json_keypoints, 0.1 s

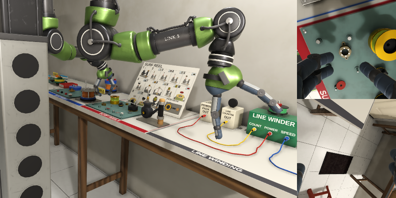R 235 -554 185, 19 -55 -82, 46 -68 56, 126, tips 0 -75 146, 12 74 147, -12 74 147. L 458 339 73, 2 -1 -100, 94 -35 2, 40, tips 0 29 145, 12 -28 147, -12 -27 147. Base. Camera -327 -747 338, 72 67 -21, 69 -72 7
{"right": {"points": [212.6, -488.8, 283.1, 201.1, -504.5, 143.9, 268.8, -604.4, 226.3], "thumb": [0.0, -74.9, 145.6], "index": [11.5, 73.7, 146.7], "middle": [-11.5, 73.7, 146.7]}, "left": {"points": [456.0, 339.3, 192.7, 486.0, 328.2, 73.2, 430.1, 348.8, 72.1], "thumb": [0.0, 29.2, 145.0], "index": [11.5, -27.6, 146.5], "middle": [-11.5, -27.3, 146.5]}, "base": [0.0, 0.0, 0.000]}

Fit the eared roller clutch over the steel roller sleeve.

{"right": {"points": [212.6, -488.8, 283.1, 201.2, -504.5, 143.9, 268.8, -604.4, 226.3], "index": [11.5, 73.6, 146.8], "middle": [-11.5, 73.6, 146.8]}, "left": {"points": [455.2, 340.8, 161.3, 486.2, 331.2, 42.0, 429.3, 350.1, 40.8], "thumb": [0.0, 29.4, 145.0], "index": [11.5, -27.7, 146.4], "middle": [-11.5, -27.9, 146.5]}, "base": [-0.1, 0.1, 0.000]}
